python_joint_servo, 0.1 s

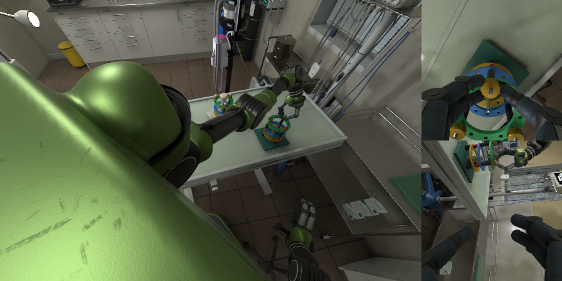R joints -25 -36 144 0 -68 1, 408 -72 197, 90 40 -17, 16 7 99, 49, tips 0 -34 145, 12 33 146, -12 33 146. L joints 9 61 32 40 -93 91, 774 260 168, 0 1 -100, 14 -99 -1, 19, tips 0 19 145, 12 -18 147, -12 -17 147. Torso joints 655. Base. Head 52 57. Camera 77 56 812, 34 43 -84, 79 -62 0
right.servo_j([-0.433, -0.620, 2.510, -0.004, -1.185, 0.012])
right.gripper.move(0.049)
right.move_thumb(0.000, -0.034, 0.145)
right.move_index(0.012, 0.033, 0.146)
right.move_middle(-0.012, 0.033, 0.146)
left.servo_j([0.158, 1.065, 0.562, 0.694, -1.624, 1.589])
left.gripper.move(0.019)
left.move_thumb(0.000, 0.019, 0.145)
left.move_index(0.012, -0.018, 0.147)
left.move_middle(-0.012, -0.017, 0.147)
torso.move(0.655)
base.move(0.000, 0.000, 0.000)
head.move(0.907, 0.987)

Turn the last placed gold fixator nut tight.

left.servo_j([0.154, 0.954, 0.780, 0.667, -1.533, 1.871])
left.gripper.move(0.028)
left.move_thumb(0.000, 0.024, 0.145)
left.move_index(0.012, -0.023, 0.147)
left.move_middle(-0.012, -0.023, 0.147)
